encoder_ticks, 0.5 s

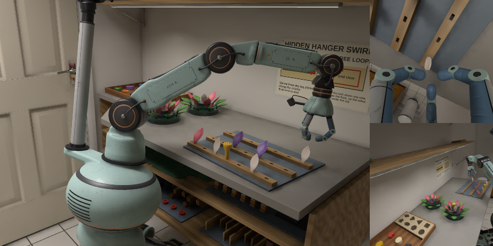R joints 63 45 47 4 88 -47, 262 -559 100, -14 4 -99, 95 -27 -15, 24, tips 0 -20 133, 17 10 132, -18 10 133. Torso joints 167. Base. Camera -830 -818 499, 77 55 -32, 59 -81 2
2763,2565,2587,2089,3051,1511,24,0,-20,133,17,10,132,-18,10,133,167,0,0,2048

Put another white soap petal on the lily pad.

2764,2550,2650,2086,2998,1508,24,0,-20,133,17,10,132,-18,10,133,167,0,0,2048
